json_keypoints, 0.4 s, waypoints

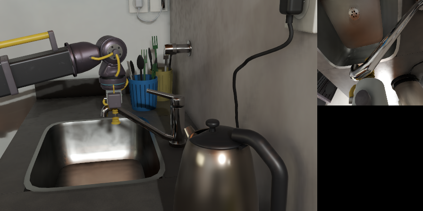R 225 -679 1021, 0 0 -100, 0 -100 0, 40. Camera -662 -665 1348, 94 -14 -31, -15 -99 -2
{"arm": {"points": [224.6, -678.6, 1140.7, 224.7, -649.1, 1020.6, 224.6, -709.1, 1020.8]}}

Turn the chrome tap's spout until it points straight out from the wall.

{"arm": {"points": [273.2, -659.4, 1140.8, 273.5, -629.9, 1020.7, 273.5, -689.9, 1020.9]}}
